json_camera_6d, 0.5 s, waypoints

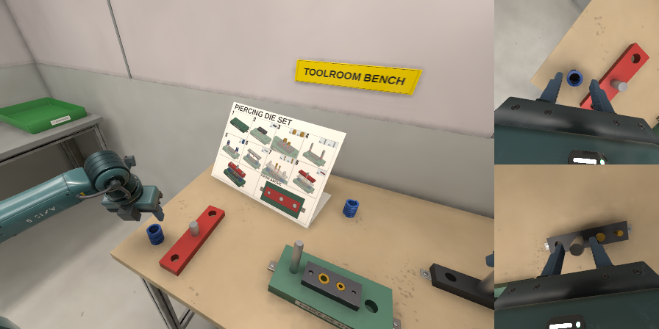R 535 207 441, 15 62 77, 89 26 -39, 47. L -258 136 574, 0 59 80, 100 0 0, 51. Base. Camera 1389, 0 -82 -57
{"right": {"position": [0.535, 0.207, 0.441], "rotation": [0.439, -0.739, 0.511, 0.885, 0.260, -0.385], "gripper": 0.047}, "left": {"position": [-0.258, 0.136, 0.574], "rotation": [0.002, -0.805, 0.593, 1.000, -0.001, -0.004], "gripper": 0.051}, "base": [0.000, 0.000, 0.000]}

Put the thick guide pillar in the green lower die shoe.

{"right": {"position": [0.535, 0.210, 0.443], "rotation": [0.439, -0.740, 0.509, 0.885, 0.260, -0.385], "gripper": 0.007}, "left": {"position": [-0.258, 0.136, 0.574], "rotation": [0.002, -0.805, 0.593, 1.000, -0.001, -0.004], "gripper": 0.051}, "base": [0.000, 0.000, 0.000]}
